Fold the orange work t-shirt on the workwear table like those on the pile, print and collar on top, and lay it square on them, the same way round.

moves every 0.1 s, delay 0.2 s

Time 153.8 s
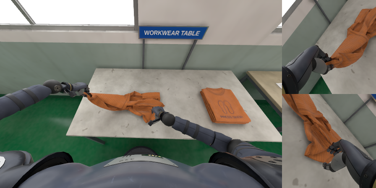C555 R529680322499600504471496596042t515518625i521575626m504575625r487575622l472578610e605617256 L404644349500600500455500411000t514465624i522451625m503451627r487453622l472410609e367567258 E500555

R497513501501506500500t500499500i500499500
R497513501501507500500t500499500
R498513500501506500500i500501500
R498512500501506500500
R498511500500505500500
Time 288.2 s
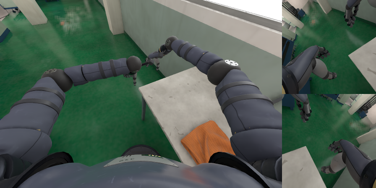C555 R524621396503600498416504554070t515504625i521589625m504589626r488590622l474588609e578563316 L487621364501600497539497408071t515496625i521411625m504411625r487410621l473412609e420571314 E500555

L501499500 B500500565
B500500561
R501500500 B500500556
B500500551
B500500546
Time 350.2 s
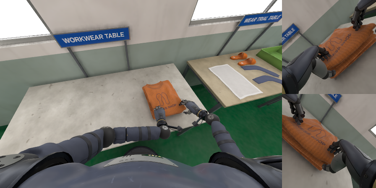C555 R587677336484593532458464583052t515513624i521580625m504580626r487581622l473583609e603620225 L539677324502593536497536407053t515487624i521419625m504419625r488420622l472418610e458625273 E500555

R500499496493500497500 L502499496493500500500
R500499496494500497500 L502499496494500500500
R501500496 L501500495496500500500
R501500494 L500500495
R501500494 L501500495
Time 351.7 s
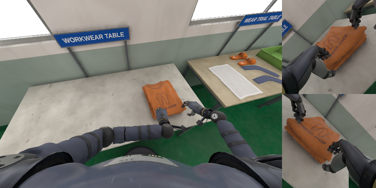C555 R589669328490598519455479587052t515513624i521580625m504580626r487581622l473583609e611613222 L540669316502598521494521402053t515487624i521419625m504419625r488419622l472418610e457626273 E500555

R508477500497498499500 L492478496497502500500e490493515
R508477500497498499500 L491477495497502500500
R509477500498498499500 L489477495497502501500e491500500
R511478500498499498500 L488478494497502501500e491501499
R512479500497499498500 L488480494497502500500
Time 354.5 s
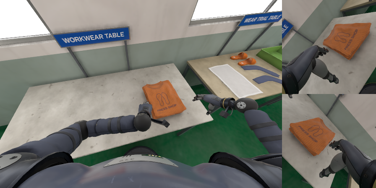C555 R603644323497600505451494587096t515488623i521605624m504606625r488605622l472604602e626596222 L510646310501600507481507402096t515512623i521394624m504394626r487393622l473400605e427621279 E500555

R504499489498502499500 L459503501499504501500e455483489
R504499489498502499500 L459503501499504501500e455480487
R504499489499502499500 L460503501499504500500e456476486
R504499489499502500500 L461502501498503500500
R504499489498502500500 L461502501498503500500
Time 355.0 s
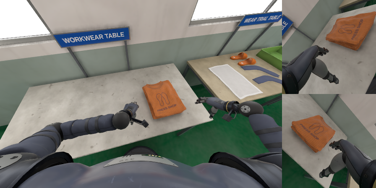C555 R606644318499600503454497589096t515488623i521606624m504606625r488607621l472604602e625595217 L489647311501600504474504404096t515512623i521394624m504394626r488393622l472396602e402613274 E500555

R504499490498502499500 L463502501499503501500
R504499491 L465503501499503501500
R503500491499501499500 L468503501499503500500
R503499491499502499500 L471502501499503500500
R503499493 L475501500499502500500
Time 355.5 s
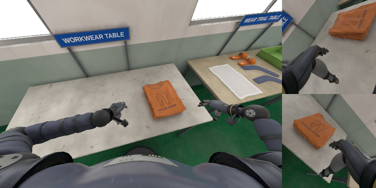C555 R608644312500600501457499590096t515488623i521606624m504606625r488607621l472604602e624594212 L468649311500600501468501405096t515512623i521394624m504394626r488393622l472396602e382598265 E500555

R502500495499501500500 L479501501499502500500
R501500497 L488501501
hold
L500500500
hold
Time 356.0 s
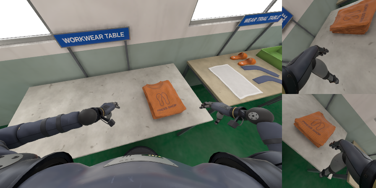C555 R609643308500600499459501591096t515488623i521606624m504606625r488607621l472604602e623594209 L456649312500600500464500407096t515512623i521394624m504394626r488393622l472396602e373587258 E500555

hold
hold
hold
R500500500
hold
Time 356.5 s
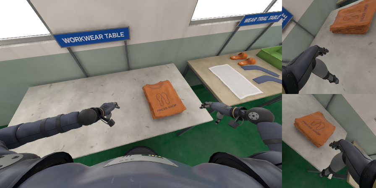C555 R609643308500600499459501591096t515488623i521606624m504606625r488607621l472604602e623594209 L456649312500600500464500407096t515512623i521394624m504394626r488393622l472396602e373587258 E500555

hold
hold
hold
hold
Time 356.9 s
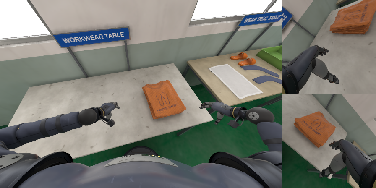C555 R609643308500600499459501591096t515488623i521606624m504606625r488607621l472604602e623594209 L456649312500600500464500407096t515512623i521394624m504394626r488393622l472396602e373587258 E500555

hold
hold
hold
hold
hold
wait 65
done
